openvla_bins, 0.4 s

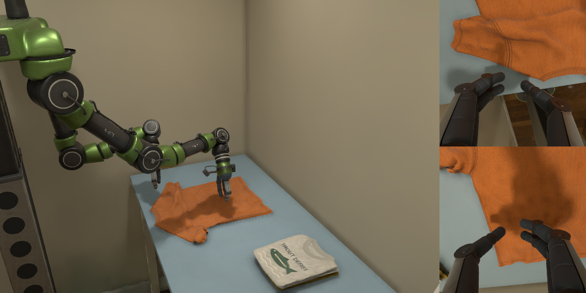R 22 199 1575, 4 92 39, -29 -37 88, 24, tips 0 -21 145, 12 20 146, -12 20 147. L -282 160 1694, 3 92 40, 8 39 -92, 26, tips 0 22 145, 12 -21 147, -12 -21 147. Base. Camera 1693, -3 -92 -39

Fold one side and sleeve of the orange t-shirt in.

129 129 128 128 128 128 48 128 128 128 128 128 128 128 128 128 129 128 128 128 128 128 52 128 128 128 128 128 128 128 128 128 190 85 172
